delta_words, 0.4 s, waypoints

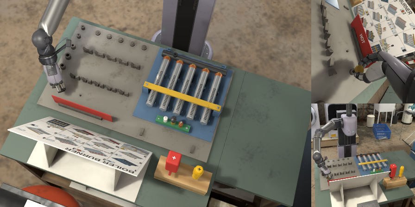R -329 1289 619, 0 100 0, 27 0 -96, 20, tips 13 22 104, 20 54 105, 6 56 105, -9 34 50. Base. Camera 1344, 2 92 39, 100 -3 0

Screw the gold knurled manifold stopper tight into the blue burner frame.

R right 30 up 51 away 10 ccw 12 close 15t502517495i499493498m499491496r500501497
